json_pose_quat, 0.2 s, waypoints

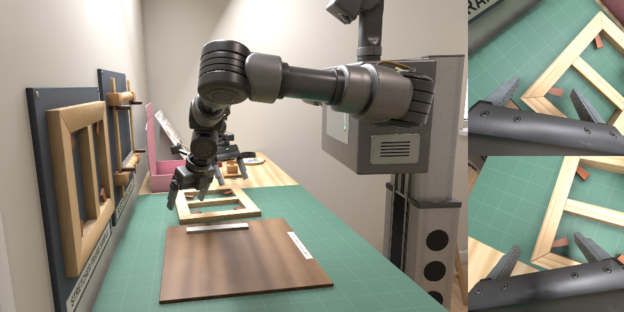R 429 -239 56, -31 35 -88, 74 67 0, 104. L 570 -2 56, 32 -35 -88, -74 -67 0, 99. Base. Camera 434 1032 388, -1 -98 -19, -100 1 -3
{"right": {"position": [0.429, -0.239, 0.056], "rotation": [0.222, -0.395, -0.886, -0.101], "gripper": 0.104}, "left": {"position": [0.570, -0.002, 0.056], "rotation": [0.099, 0.887, -0.392, 0.221], "gripper": 0.099}, "base": [0.000, 0.000, 0.000]}

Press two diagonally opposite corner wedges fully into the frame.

{"right": {"rotation": [0.220, -0.400, -0.884, -0.098]}, "left": {"rotation": [0.098, 0.891, -0.386, 0.219]}, "base": [0.000, 0.000, -0.001]}
